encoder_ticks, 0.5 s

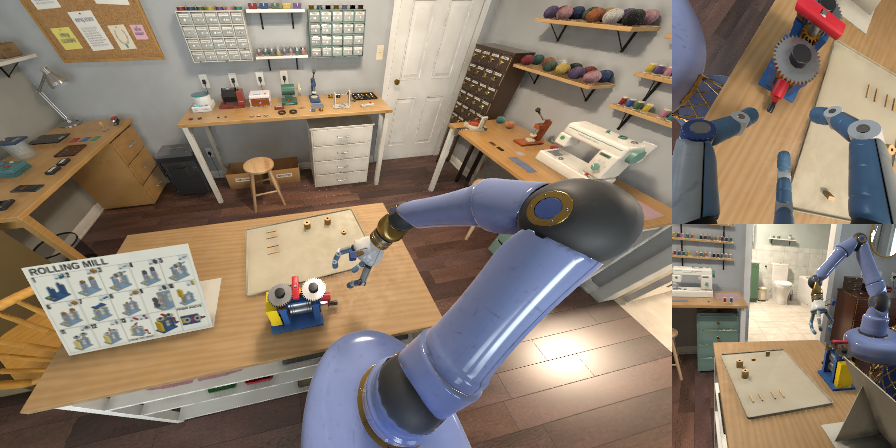R joints 71 29 63 128 9 46 -16, 382 37 184, -4 55 -83, 100 2 -3, 66, tips 0 -41 146, 36 21 147, -36 21 147. Torso joints 579. Base. Camera 20 137 785, 69 -12 -72, -17 -98 0
2854,2380,2768,3506,2153,2573,1864,66,0,-41,146,36,21,147,-36,21,147,579,0,0,2048

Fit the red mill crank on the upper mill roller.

done
